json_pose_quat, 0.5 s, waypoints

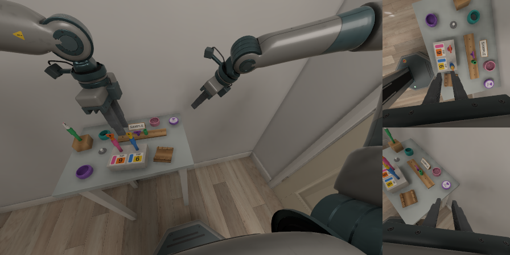R 576 -155 202, 43 36 -83, 64 -76 0, 32. L 484 140 210, 1 0 -100, 99 -12 1, 26. Base. Camera 134 -20 528, 67 -16 -72, -24 -97 0
{"right": {"position": [0.576, -0.155, 0.202], "rotation": [0.102, -0.897, -0.328, -0.277], "gripper": 0.032}, "left": {"position": [0.484, 0.140, 0.210], "rotation": [0.004, 0.749, 0.663, 0.001], "gripper": 0.026}, "base": [0.000, 0.000, 0.000]}

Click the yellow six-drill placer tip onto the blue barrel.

{"left": {"position": [0.440, 0.140, 0.244], "rotation": [0.002, 0.749, 0.662, 0.001]}}
